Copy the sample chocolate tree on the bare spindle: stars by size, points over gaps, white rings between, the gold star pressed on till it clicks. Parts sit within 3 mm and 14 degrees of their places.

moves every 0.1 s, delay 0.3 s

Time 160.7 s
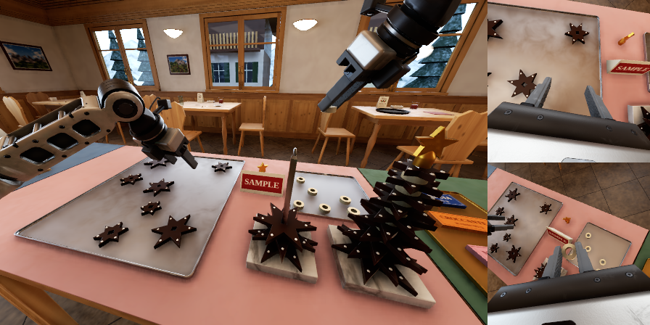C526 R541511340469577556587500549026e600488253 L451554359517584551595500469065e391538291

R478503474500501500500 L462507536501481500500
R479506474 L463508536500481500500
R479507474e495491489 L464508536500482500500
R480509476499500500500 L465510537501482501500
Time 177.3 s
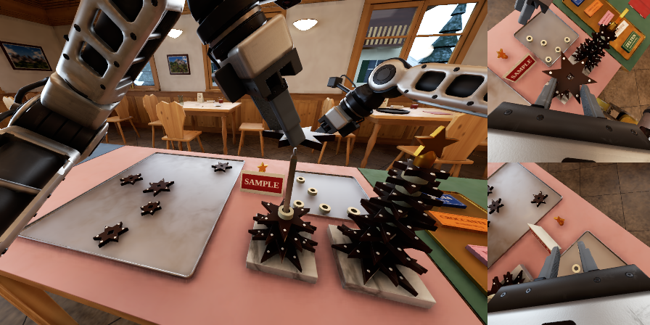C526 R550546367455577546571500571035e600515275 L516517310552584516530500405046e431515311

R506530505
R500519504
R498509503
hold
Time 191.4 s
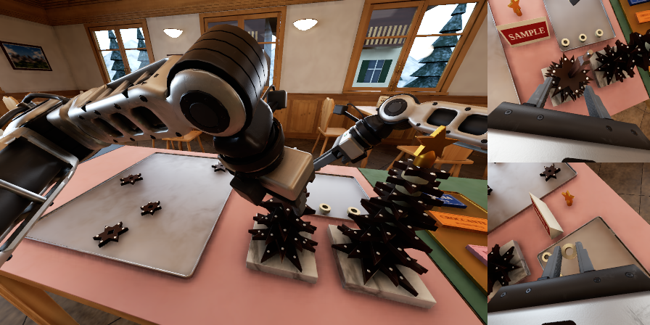C526 R550551358448577537558500582027e605517271 L514544307537584540573500432061e426516310

R488466493500506500500 L470500540500505500500
R486466491500506500500 L471504543501505501500
R486467489500507500500e492477493 L473507544501505501500
R485469487500507500500e493477491 L475510544500505500500
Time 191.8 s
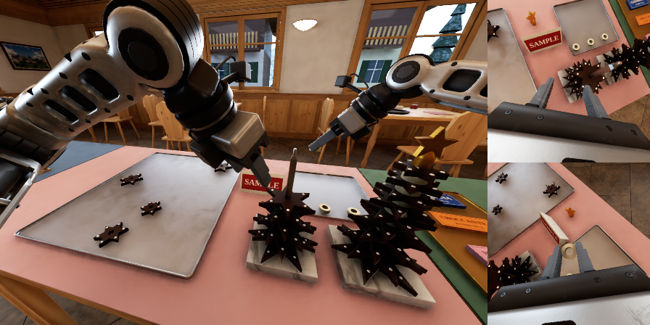C526 R546538356451577541565500576027e603510269 L501537316540584537569500427056e414519306

R484471483500506500500e494479490 L476512544500505500500
R484474480500506500500 L477512545501505500500
R484478476500506500500 L478514545501505500500
R484482472500506500500 L478515545500505500500
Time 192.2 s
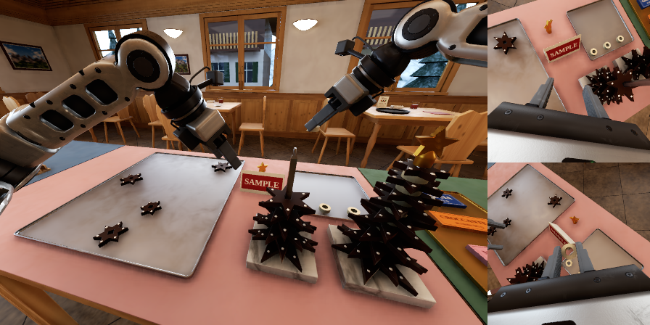C526 R540523351456577546572500569027e600501266 L489540335542584534563500422056e404527302

R485488469500506500500 L479515544500504500500
R485493467499506500500e501485481 L481516544501504500500
R485499467499506500500e501485480 L482518544501505501500
R485503467500507500500 L483519545501505501500
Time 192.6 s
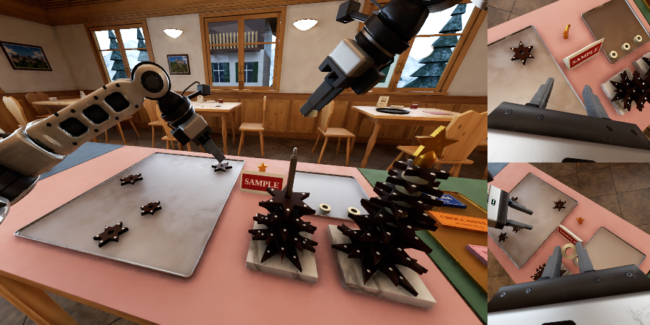C526 R532512339461576551579500561027e600492259 L477547358546584530555499417056e402534302

R486506468500506500500 L485520545501505500500
R486509469499506500500 L486521543500505500500
R487509475499505500500 L490522539500505500500
R489508480500504500500 L495522534501504500500
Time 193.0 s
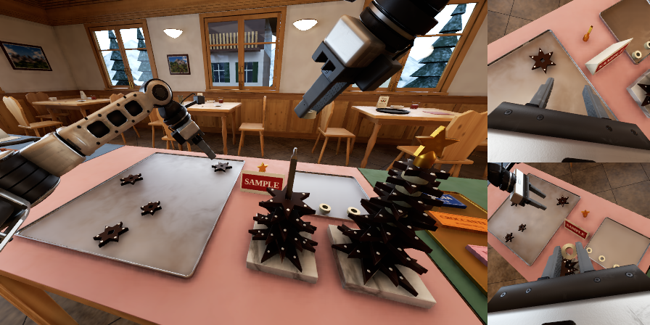C526 R526512326466577554584500554027e600487252 L470554375547584527550500413056e407535305

R491506486e496493493 L500519523
R494504491 L504513512
R497502496 L504506505
R499501499
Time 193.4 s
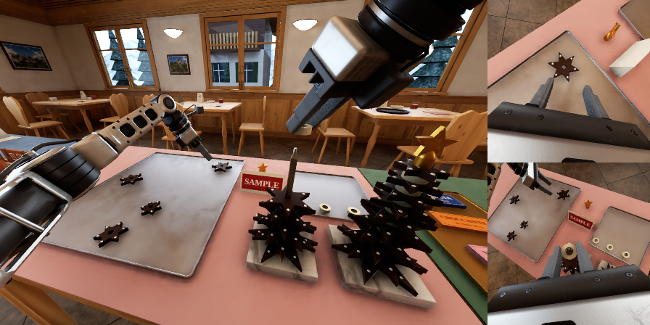C526 R520516313470577557588500547027e599482247 L464565393549584523543499410056e423536312

hold
L501500500500501500500
hold
L501499500500500500500
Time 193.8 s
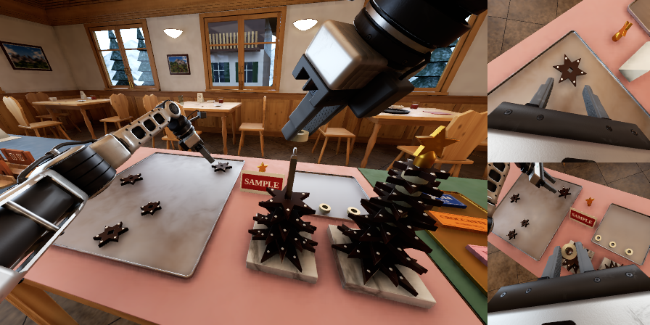C526 R519517312470577557588500547027e598482246 L465567395549584523543500410056e425536313

L500499500
hold
hold
hold
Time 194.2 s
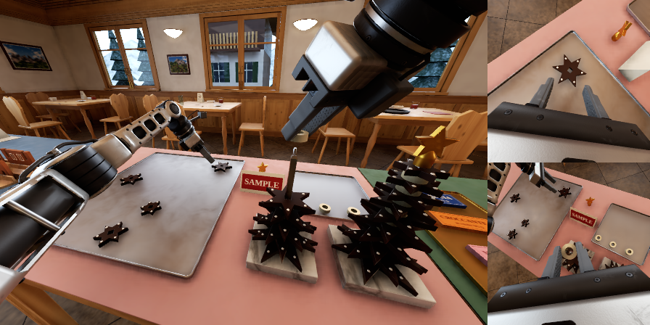C526 R519517312470577557588500547027e598482246 L466567395549584523542500409056e425536313

R499506500 L504507501
R499512501 L508514503
R500515501 L511521505
R500514500 L512523506500499500500
R500515500 L510519505
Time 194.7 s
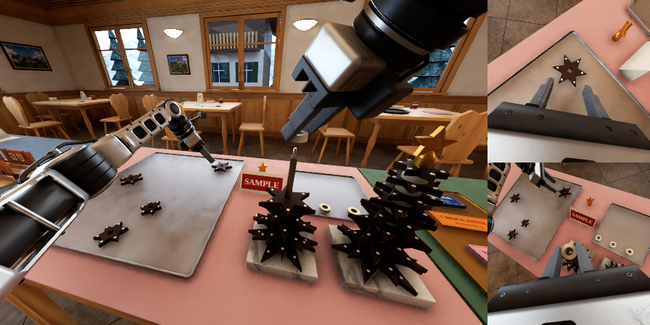C526 R519518312470577557588500547027e599482247 L466568395549584523543500410056e426537313

R500518500 L507512503
R500526499e501502502 L504506501
R500534500e500502504 L501502501500500500460
R500535500e500503506 L500500500500500500460
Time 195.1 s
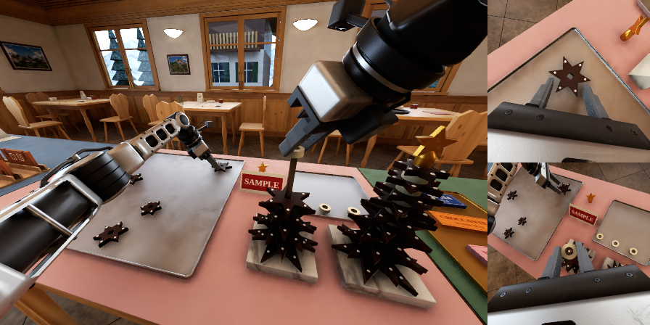C526 R519525312470577557588500547027e599484248 L471578397549584523543500410056e431540314

R500532500 L500500500500500500460
R500523499 L500500500500500500490
R500514499 L500499500500500500490
R500507500 L500496499500500500490
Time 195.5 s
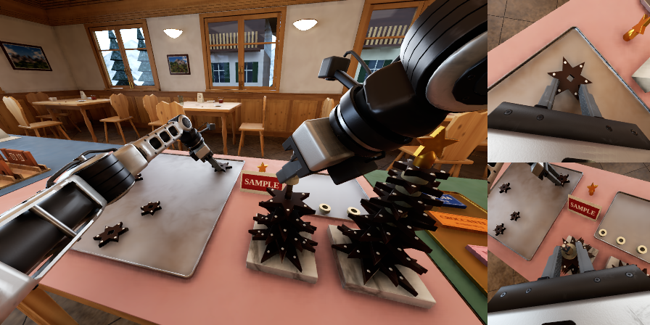C526 R519540312470577557588500547027e599485251 L472579398549584523543500410039e432541314

R500503500500500500515 L500491499
R500500500500500500511 L502484497
L504478493500501500500e490489498
L505473489
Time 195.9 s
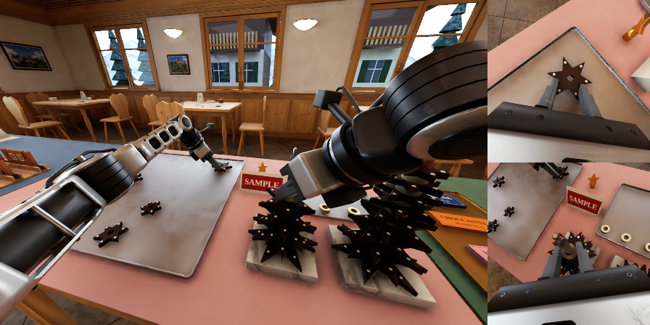C526 R519545312470577557588500547027e599486252 L472578397549584523543500410039e431540314

R501499499 L507470485500501500500
R504494494 L509470482500502500500
R507486488 L509471480
R513478479500497500500 L510472479
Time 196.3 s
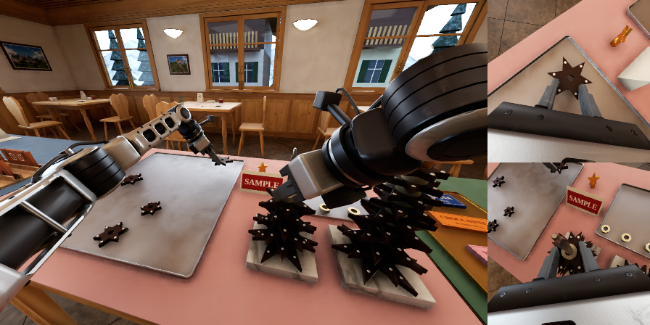C526 R519545312470577557588500547038e599486252 L473569395549584523543500410039e428536313

R519473471500494500497 L511473479500501500500
R525473467500492500500 L512473478500502500500
R529474465499491500500e531525461 L512474477
R532476465499491500500 L511475476499502500500
